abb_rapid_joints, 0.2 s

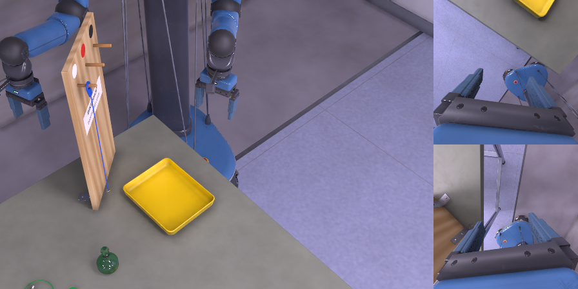R joints 17 17 95 3 -107 -165, 534 -339 132, 10 3 -99, -50 -86 -8, 94. L joints -3 6 110 3 -110 157, 477 184 130, 9 -6 -99, -45 -89 1, 94. Torso joints 789. Camera 1687 167 1316, -67 1 -74, -1 100 2
T_ROB_R: MoveAbsJ [16.7,17.0,95.4,3.3,-107.0,-165.3], vmax, fine, tool0;
T_ROB_R: g_MoveTo 94.0;
T_ROB_L: MoveAbsJ [-2.9,5.9,110.1,3.1,-110.5,157.4], vmax, fine, tool0;
T_ROB_L: g_MoveTo 94.0;
Set_torso [789.0];

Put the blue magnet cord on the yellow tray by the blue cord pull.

T_ROB_R: MoveAbsJ [16.7,17.0,95.2,3.3,-106.9,-165.3], vmax, fine, tool0;
T_ROB_L: MoveAbsJ [-3.0,7.6,108.9,4.4,-110.9,156.1], vmax, fine, tool0;
T_ROB_L: g_MoveTo 90.0;
